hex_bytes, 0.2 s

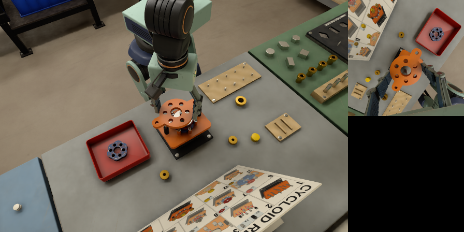R -15 504 336, 0 100 -2, -97 1 24, 94. Base. Camera 682, -3 85 53, 100 4 0

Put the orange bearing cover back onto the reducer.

6F479385280080080063B800800800
